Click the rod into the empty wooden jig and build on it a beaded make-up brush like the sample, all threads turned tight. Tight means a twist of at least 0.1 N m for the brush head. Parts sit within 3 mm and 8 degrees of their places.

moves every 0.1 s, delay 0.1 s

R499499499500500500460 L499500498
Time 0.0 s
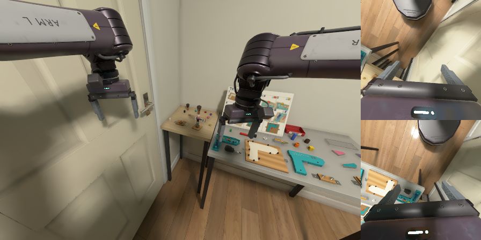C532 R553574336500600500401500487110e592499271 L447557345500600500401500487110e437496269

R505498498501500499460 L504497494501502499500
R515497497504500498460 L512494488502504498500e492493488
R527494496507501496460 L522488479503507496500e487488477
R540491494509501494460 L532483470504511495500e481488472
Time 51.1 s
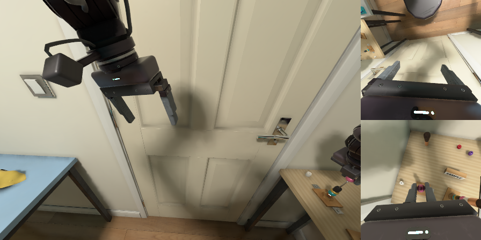C532 R657604315551585513524500403021e614509241 L485538312523596516407517533110e415492247

R499523498
R499520499
R499513499
hold
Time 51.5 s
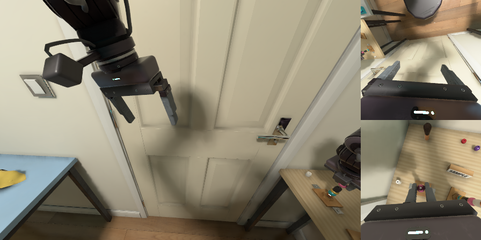C532 R657614315551585512524500403021e617514244 L485538312523596516407517533110e414492247

R499500498
hold
hold
R499499499500500500510
hold
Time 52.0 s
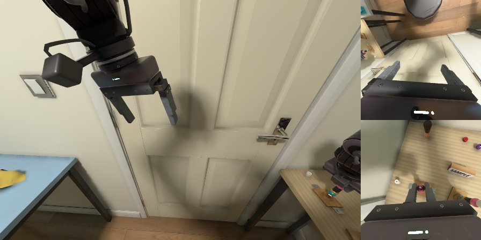C532 R657615314551585513524500403021e618514244 L485538312523596516407517533110e415492247

hold
hold
R499497499
R500487500e495493499
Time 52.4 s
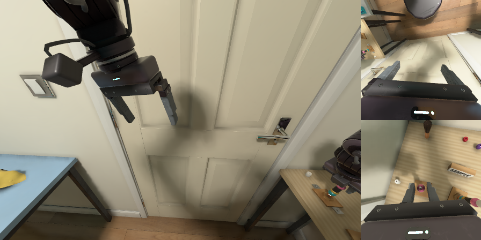C532 R657615314551585513524500403031e618514244 L485538312523596516407517533110e415492247

R500475501500499500500
R500464508500496500500
R501461517500494500500
R503479528500491500500
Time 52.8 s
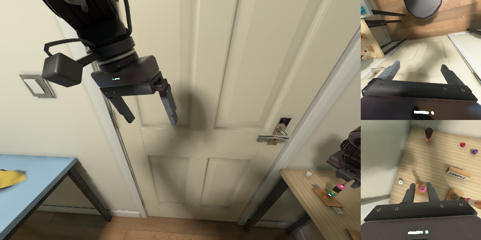C532 R657605316551585514527500404031e614510242 L485538312523596516407517533110e415492247

R503503536500488500500
R504521535500488500500
R503529528501491500500
R502532521501493500500
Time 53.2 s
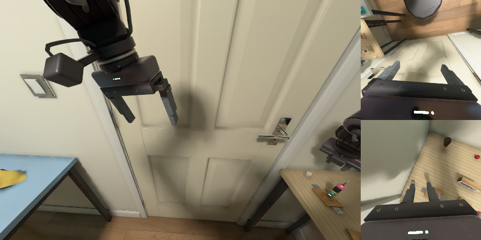C532 R659604331548585521542500409031e616513249 L485538312523596516407517533110e415492247

R501532516501494499500
R500532512501495499500e507519518
R500532508500496499500
R500525505
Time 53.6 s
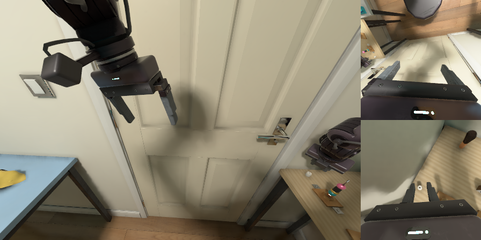C532 R660621339546585526550500414031e621523258 L485538311523596516407517533110e415492247

R499517501501499500500
R499507499
hold
hold
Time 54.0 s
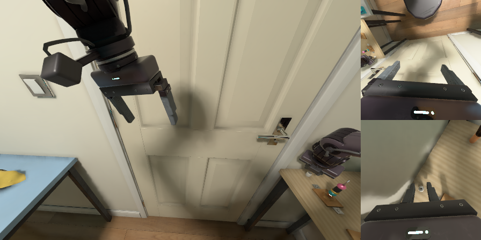C532 R660628340545585527552500414031e622526259 L485538311523596516407517533110e414492247

R499499499
hold
hold
hold
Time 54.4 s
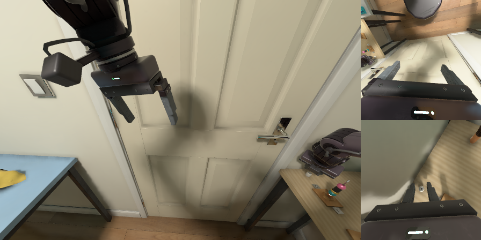C532 R660628340545585528552500414031e622526259 L485538312523596516407517533110e415492247

R499504499
R499509499
R499511498
R499510498
R499508499
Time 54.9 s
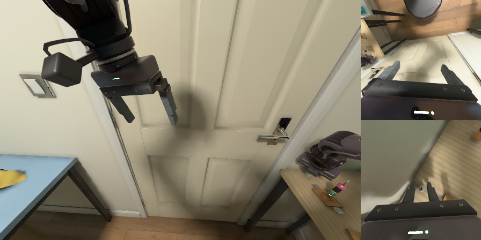C532 R660631340545585528552500414031e623528260 L485538312523596516407517533110e415492247

R499506499
R499502499
hold
hold
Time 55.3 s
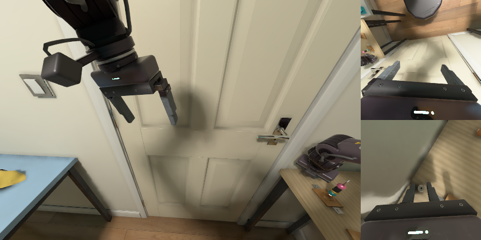C532 R660635340545585528552500414031e624531261 L485538311523596516407517533110e415492247

R500499499500500500483
hold
hold
hold
hold
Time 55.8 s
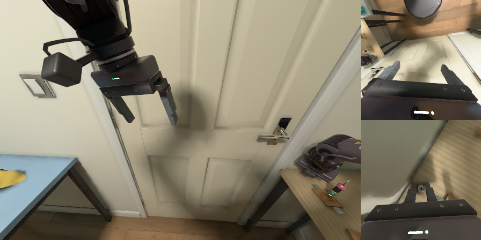C532 R660635340545585527552500414017e624531261 L485538311523596516407517533110e415492247

hold
R499497498
R499488498500500500496
R499476497
R498462494500501500500
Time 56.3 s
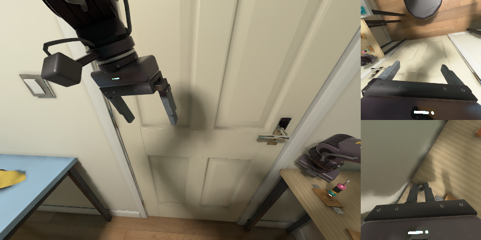C532 R660632340545585528552500414017e622527259 L485538311523596516407517533110e414492247

R498453489500502500500
R498450483500503500500
R497452476500503500500e485470477
R496456469500504500500
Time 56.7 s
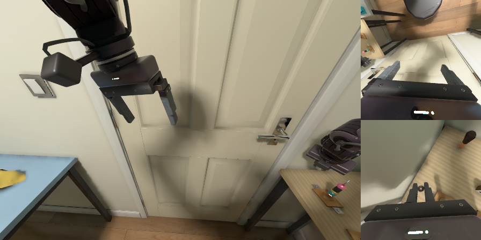C532 R659614336546585527550500413017e619518253 L485538311523596516407517533110e415492247

R496462464499505500500
R496475462499506500500
R496488463500506500500e499499470
R497501475500504500500e505507480
